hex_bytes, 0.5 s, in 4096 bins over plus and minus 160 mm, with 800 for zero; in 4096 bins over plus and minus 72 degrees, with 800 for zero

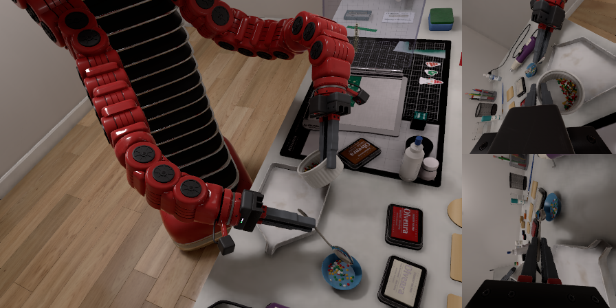R 37 581 333, 92 38 -12, -37 93 4, 7. L 97 537 442, -18 56 -81, -55 63 55, 9. Camera 646, -14 72 68, 98 19 0

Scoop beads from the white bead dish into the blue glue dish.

7787CD7607A081573CFF08438117BE8777FD876FFF
